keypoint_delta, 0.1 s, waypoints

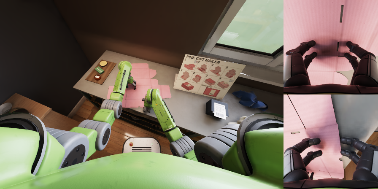R 41 736 329, -11 97 20, -17 18 -97, 46, tips 18 -31 130, 18 31 131, -18 34 132, -18 -31 131. L -116 725 500, 0 100 1, -100 0 -1, 80, tips 18 48 146, 18 -48 146, -18 -48 147, -18 49 146. Base. Head 0 60. Camera 742, 0 86 50, 100 0 0

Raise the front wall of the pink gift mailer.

R498500507478498503502501492t500500500i500500500m500493498r500500499 L500521498494500496503501495t500500501i500500502m500500500r500496502 B501500500 E504499
